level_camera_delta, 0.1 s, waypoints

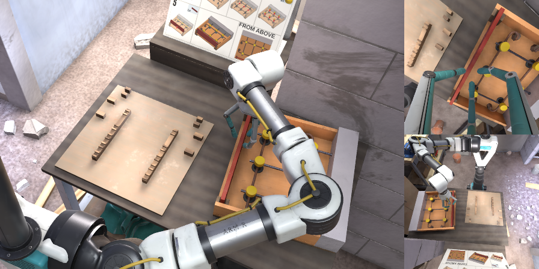R 189 1074 751, -4 100 -1, 94 3 -34, 33, tips 0 -23 199, 19 12 199, -20 12 199. Base. Camera 1243, 5 82 57, 100 -6 0

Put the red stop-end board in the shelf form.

R500487500500500500502t500500500i500500500m499500500 B500500500
